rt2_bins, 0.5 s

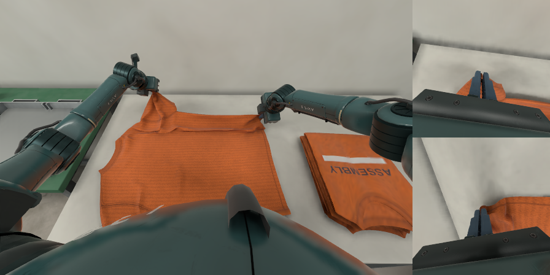R 697 -130 867, 51 10 -86, -82 -23 -52, 2. L 701 355 938, 68 1 -74, 4 -100 2, 6. Base. Head 10 50. Camera 105 13 1378, 63 11 -77, 17 -98 0

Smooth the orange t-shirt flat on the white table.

0 124 128 131 127 128 128 255 118 124 134 128 130 128 238 128 128 128 128 128
